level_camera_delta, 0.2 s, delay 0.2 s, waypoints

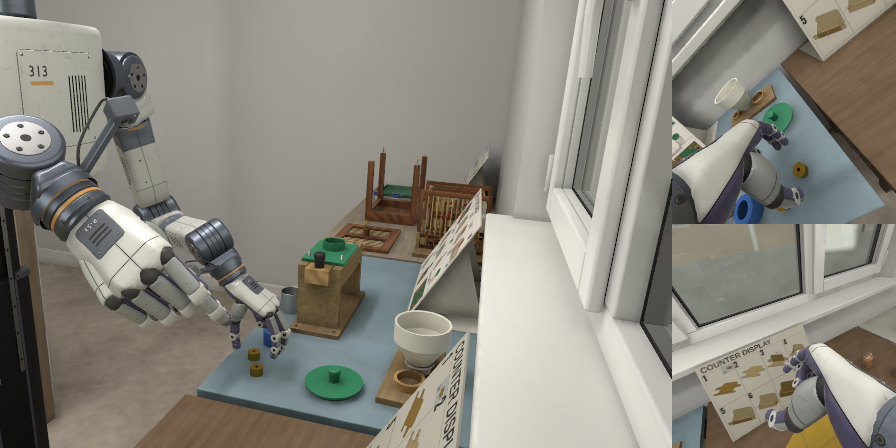R -119 231 502, 61 71 35, 49 0 -87, 40, tips 15 9 124, 15 85 125, 6 44 74, -10 40 66, -22 39 59. L -130 524 936, 0 100 0, -96 0 27, 66, tips 15 -6 125, 24 -86 126, 7 -87 126, -10 -40 66, -21 -39 59. Base. Camera 585, 1 28 96, 100 -5 0

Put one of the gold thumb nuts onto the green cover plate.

R500501500500500500499t500499500i500500500m500500500r500500500l500500500 L501539501500500500471t500486500i500514500m500515500r500500500l500500500 B500501500
